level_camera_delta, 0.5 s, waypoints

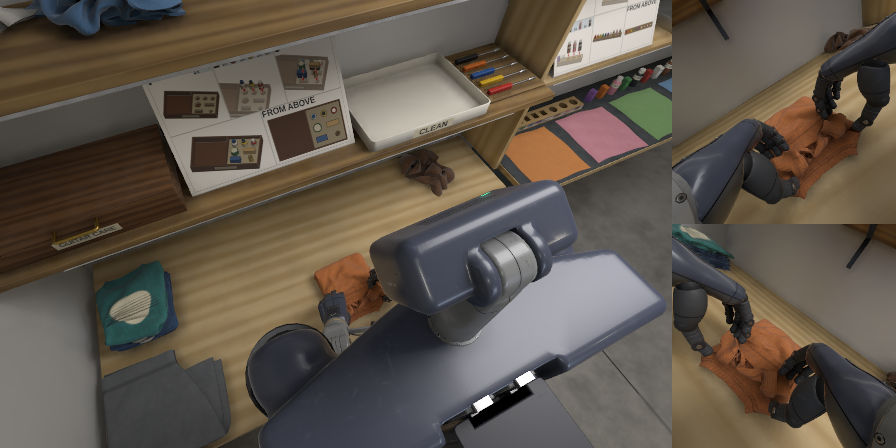R 115 1016 425, -27 96 -1, -67 -18 72, 41, tips 15 19 124, 21 74 125, 4 75 125, -12 75 122, -27 76 109. L 9 1015 364, 16 96 22, 25 18 -95, 41, tips 15 -19 124, 21 -74 126, 4 -75 125, -12 -75 122, -27 -76 110. Base. Camera 1063, -1 84 55, 100 1 0

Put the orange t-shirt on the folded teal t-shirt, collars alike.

R512489480492499494499t500500500i500501500m500500500r500500500l500500501 L509488479491500497499t500501500i500500500m500500500r500500500l500500500 B500500500
